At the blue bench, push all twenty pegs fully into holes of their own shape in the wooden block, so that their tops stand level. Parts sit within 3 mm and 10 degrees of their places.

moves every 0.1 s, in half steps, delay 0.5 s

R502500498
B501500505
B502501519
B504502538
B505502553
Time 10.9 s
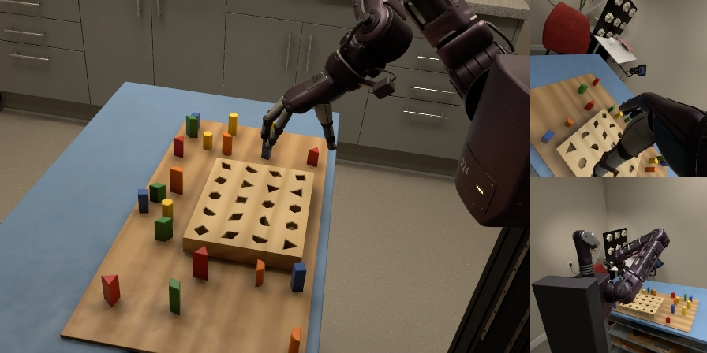C535 R520607424500600500400500492081t513490603i518589604m503590605r489590602l476588586e546539490

B507503562
B507503564
B506503560
B505502548
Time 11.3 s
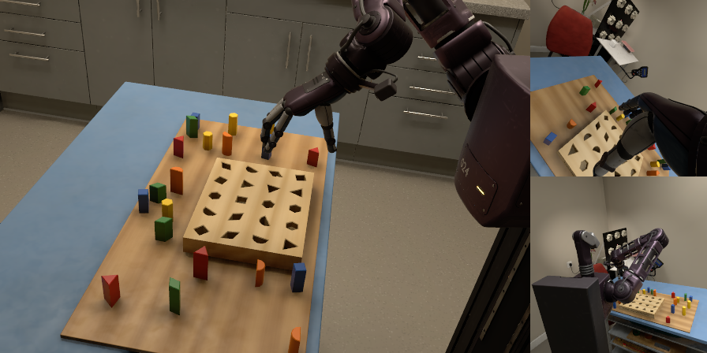C535 R519607421500600499401500489081t513490603i518589604m503590605r489590602l476588586e544539489

R504498500 B504501532
hold
hold
hold
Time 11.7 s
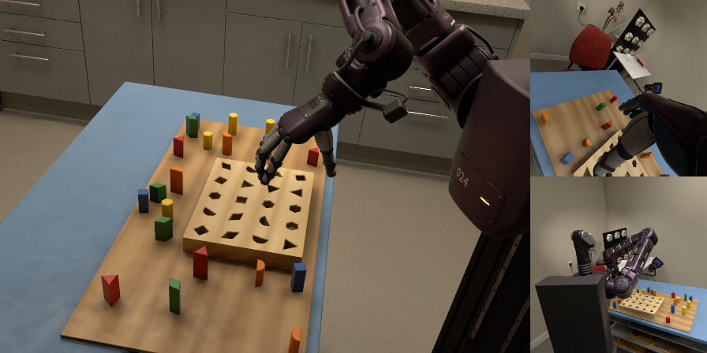C535 R518607402500600500404500472081t513490603i518589604m503590605r489590602l476588586e532539473

hold
hold
hold
hold
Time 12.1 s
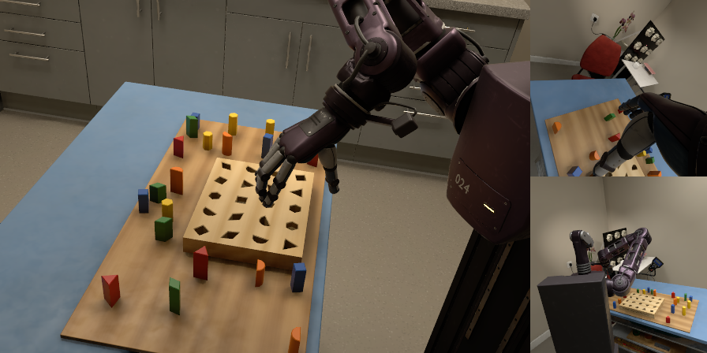C535 R519607393500600500407500464081t513490603i518589604m503590605r489590602l476588586e525539464

hold
R502496498
R502484498e500486500
R502470498e500470500
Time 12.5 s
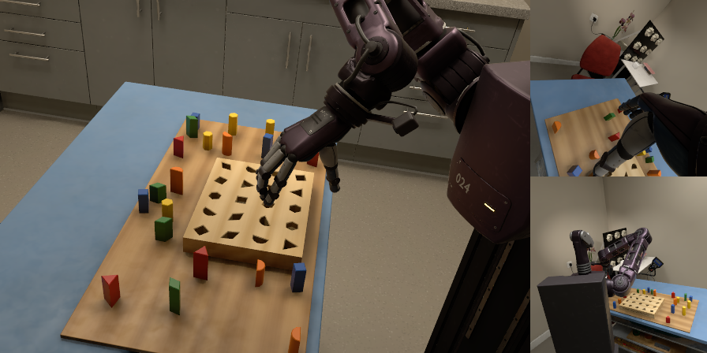C535 R519607394500600500407500464081t513490603i518589604m503590605r489590602l476588586e525539464

R502456498e500458502
R502446498e503454505
R502446498e503454505
R502454498e502456502
R500458498e500458500
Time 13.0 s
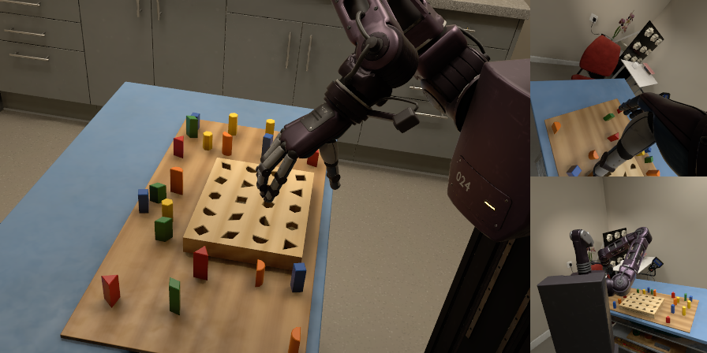C535 R519605394500600500407500464081t513490603i518589604m503590605r489590602l476588586e526538464

R500460498e500458500
R502460498e500458500
R502458498e500458500
R502456498e500458500
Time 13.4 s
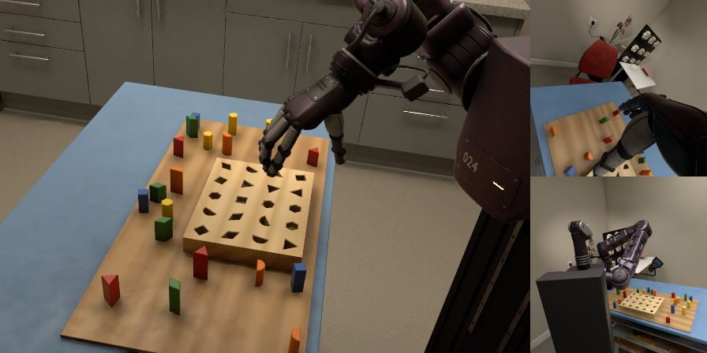C535 R519594394500600500407500464081t513490603i518589604m503590605r489590602l476588586e526529465

R502458498e500458500
R502460498e498460500
R502468498e494462497
R502482498e495474495
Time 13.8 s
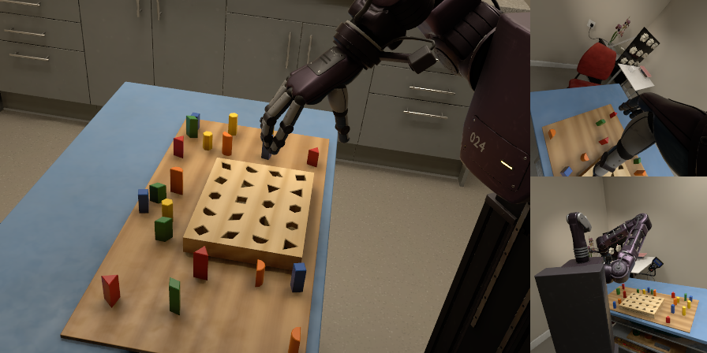C535 R519586394500600500407500464081t513490603i518589604m503590605r489590602l476588586e526520465

hold
hold
hold
hold
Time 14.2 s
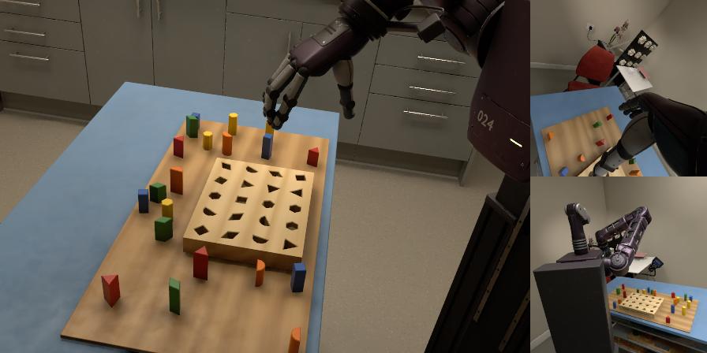C535 R519577394500600500407500464081t513490603i518589604m503590605r489590602l476588586e526511465

hold
E490500
E465500
E434501
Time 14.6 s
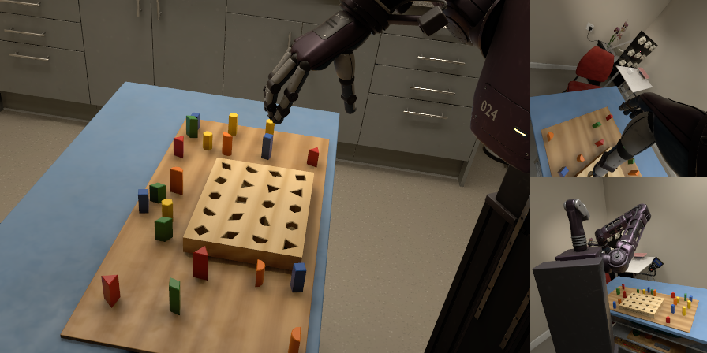C535 R519576394500600500407500464081t513490603i518589604m503590605r489590602l476588586e525508464

E412501
E410501
E432501
hold
hold
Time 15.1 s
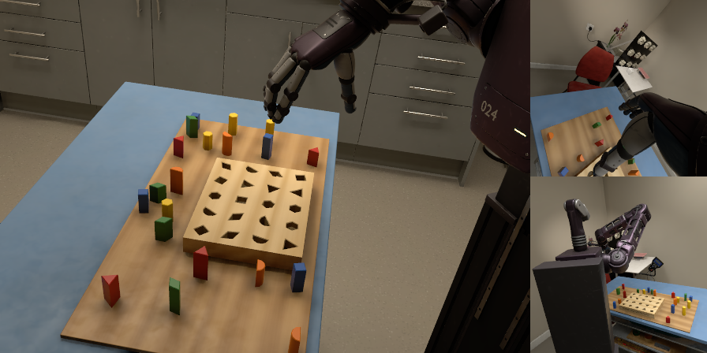C535 R519576394500600500407500464081t513490603i518589604m503590605r489590602l476588586e525508464

hold
hold
hold
hold
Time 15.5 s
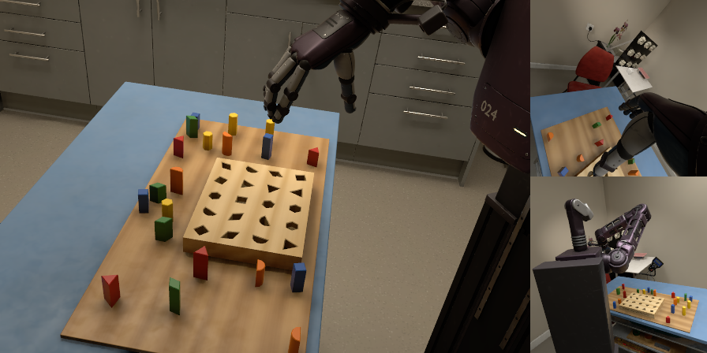C535 R519576394500600500407500464081t513490603i518589604m503590605r489590602l476588586e525508464

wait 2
R498500501499498498500
R493502504497496497500
R487506512494494493500e485534540
R481510520493492492500e481550556
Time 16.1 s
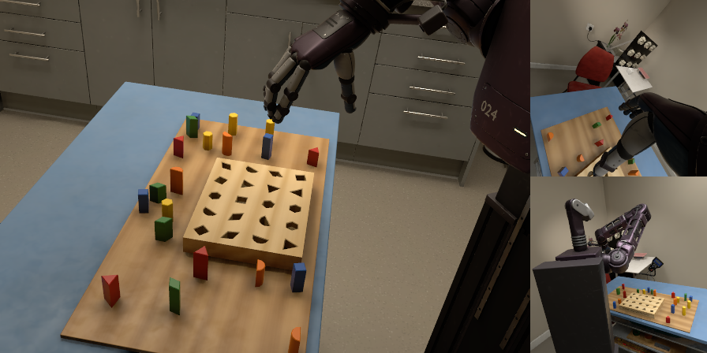C535 R519576394500600500407500464081t513490603i518589604m503590605r489590602l476588586e525508464

R475512526491492490500e483560568
R469516535489490491500e490570578
R464522546489490491500e498580589
R460528560488492493500e511590597
R457536572489496497500e524594601
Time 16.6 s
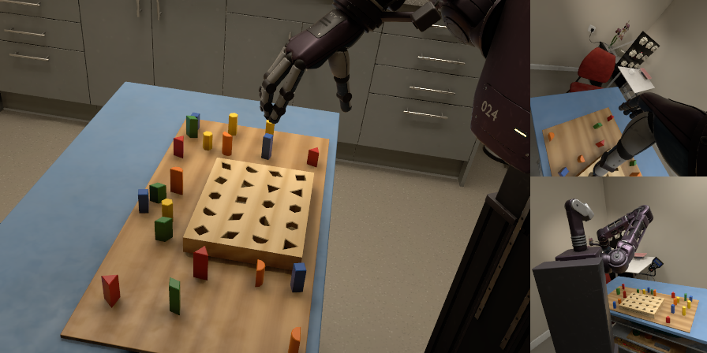C535 R517576395503600498408502462081t513490603i518589604m503590605r489590602l476588586e524511469

R459542586490498501500e545590599
R462550597494500502500e561588599
R470552607497502505500e578582593
R476554616502504508500e588576584
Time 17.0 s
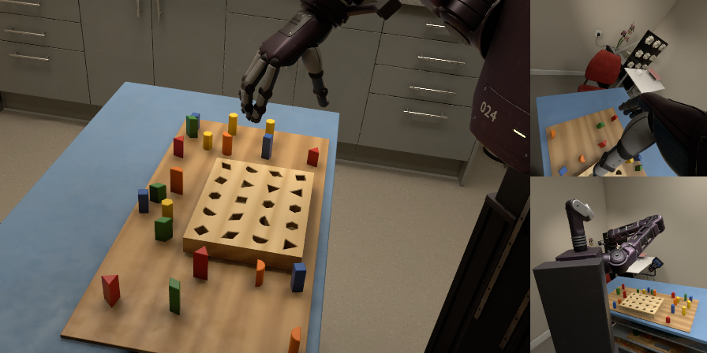C535 R511580402510599491411505455081t513490603i518589604m503590605r489590602l476588586e522526484

R486556621507506508500
R497554620511508507500
R506548615512508507500
R512540607515508508500
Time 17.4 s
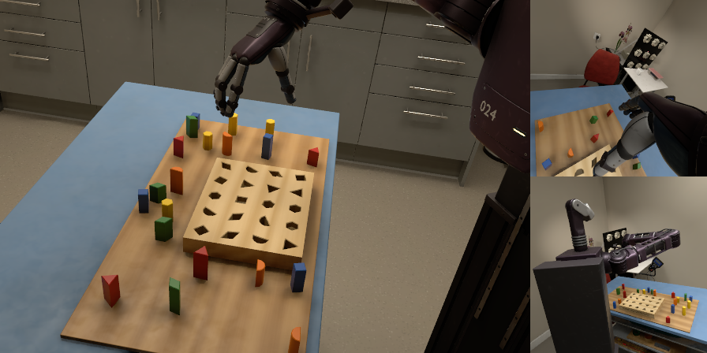C535 R502589420512598484412503453081t513490603i518589604m503590605r489590602l476588586e530545505

R516532593514506506500
R517526578514506504500
R515518558513504502500e552500512
R511512536509502502500e533494507
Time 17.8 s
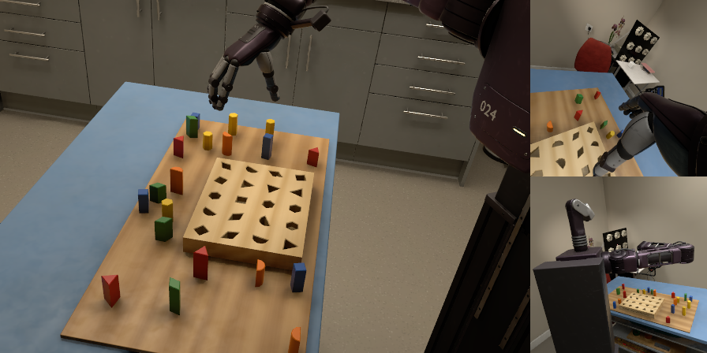C535 R498599442507599486410500456081t513490603i518589604m503590605r489590602l476588586e550557520

R505506515
R501502504
hold
hold
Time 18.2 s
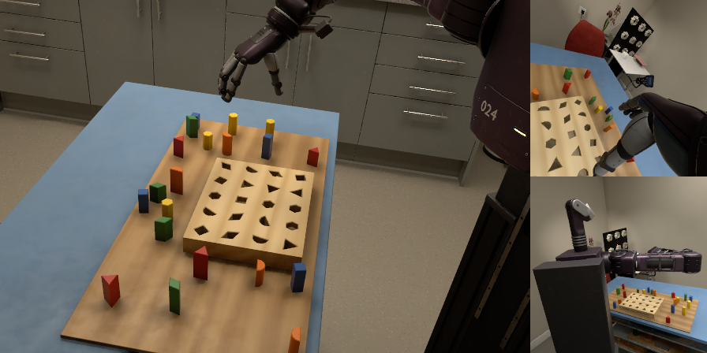C535 R501608466501600496408499461081t513490603i518589604m503590605r489590602l476588586e568561526

hold
hold
hold
R500498494
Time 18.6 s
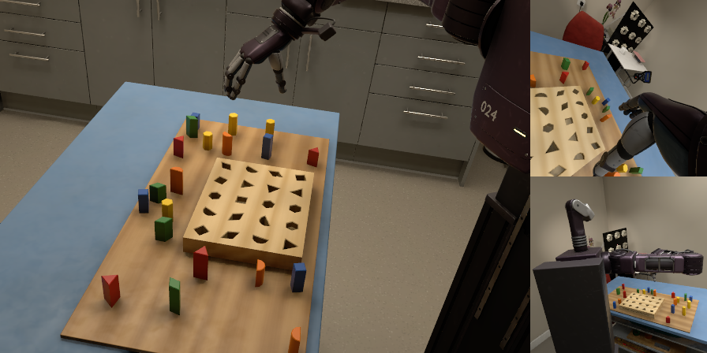C535 R502609472500600499408500462081t513490603i518589604m503590605r489590602l476588586e572561527

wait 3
Rm500499500
Ri498500500m500487500r500493501l500499501
Ri497500500m500460488r500468497l501483506
Ri496500500m501454471r501447475l505457499
